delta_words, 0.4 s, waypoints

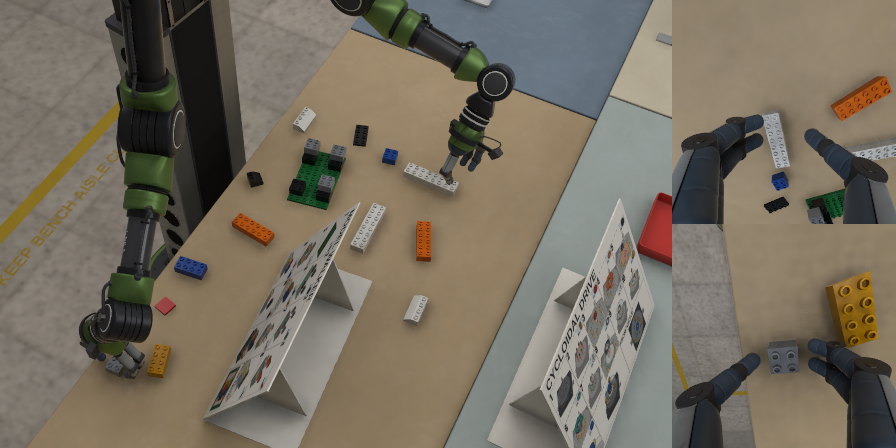R -407 1513 733, 0 100 0, 92 0 -39, 52, tips 0 -35 145, 12 34 146, -12 34 147. L 300 1423 1159, 0 100 0, -70 0 -72, 44, tips 0 31 145, 12 -30 147, -12 -30 147. Base. Camera 1536, 2 82 58, 100 -2 0

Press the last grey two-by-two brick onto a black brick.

R down 4 away 1 tipaway 0 close 11t500508500i500492500m500492500 L right 0 open 1t500500500i500499500m500499500 B500500500
